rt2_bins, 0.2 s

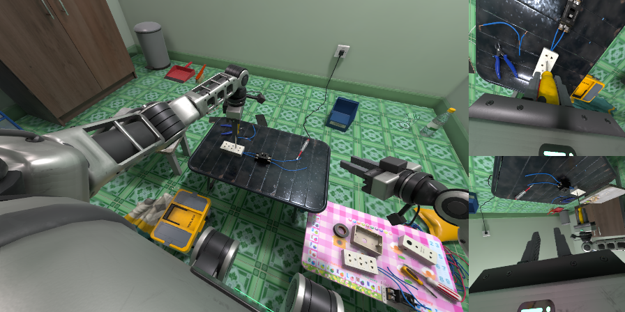R 510 -117 506, 57 68 -46, -77 64 0, 28. L 584 264 416, 0 0 -100, -96 -27 0, 27. Base. Head 26 51. Camera 109 34 889, 57 28 -77, 45 -90 0

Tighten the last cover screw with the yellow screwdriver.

0 128 128 128 128 128 128 189 128 128 127 128 128 128 255 128 128 128 128 128
